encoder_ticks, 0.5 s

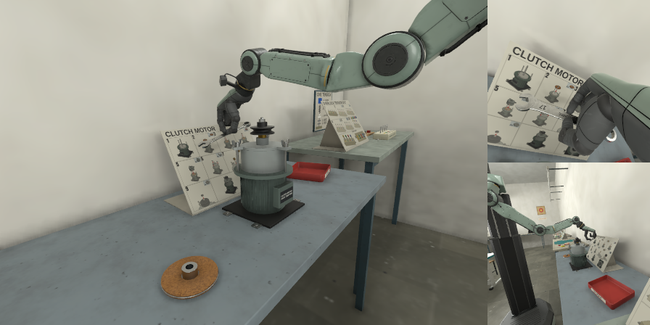R joints -77 43 61 -13 -64 23, 278 766 241, 1 10 -99, 55 83 9, 4, tips 22 38 129, 24 68 132, 8 54 76, -13 52 67. Torso joints 705. Base. Camera -434 366 337, 88 42 -24, 42 -91 -4
1171,2538,2746,1902,1319,2312,4,22,38,129,24,68,132,8,54,76,-13,52,67,705,0,0,2048

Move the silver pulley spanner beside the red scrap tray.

1268,2505,2762,1934,1345,2267,0,23,44,127,25,64,130,8,54,75,-13,52,67,705,0,0,2048
